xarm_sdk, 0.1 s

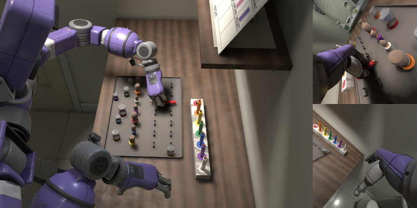R 430 -301 262, 0 0 -100, 100 -1 0, 96, tips 15 -12 123, 21 106 124, 4 106 125, -13 107 122. L 548 191 24, 36 -7 -93, 18 98 -1, 8, tips 15 -33 124, 24 -56 125, 6 -56 125, -10 -41 61. Base. Camera 422 -679 1055, 8 64 -77, 99 -14 -1
right.set_servo_cartesian([430.2, -300.5, 262.0, -179.8, 0.2, 89.7])
right.set_gripper_position(850)
right.move_thumb(15.0, -12.0, 123.1)
right.move_index(21.1, 105.7, 124.2)
right.move_middle(4.0, 106.3, 125.3)
right.move_ring(-12.5, 106.7, 121.6)
left.set_servo_cartesian([548.0, 190.6, 24.3, -179.7, 21.4, 169.9])
left.set_gripper_position(73)
left.move_thumb(14.9, -32.8, 124.3)
left.move_index(24.1, -56.0, 125.1)
left.move_middle(5.9, -56.0, 125.2)
left.move_ring(-9.8, -40.6, 61.0)
base.move(0.0, 0.0, 0.0)

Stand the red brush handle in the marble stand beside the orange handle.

left.set_servo_cartesian([552.6, 189.5, 42.2, -177.0, 19.9, 173.4])
left.set_gripper_position(0)
left.move_thumb(16.0, -47.8, 119.3)
left.move_index(22.7, -49.1, 122.2)
left.move_middle(6.0, -48.0, 122.2)
left.move_ring(-9.8, -40.6, 58.0)
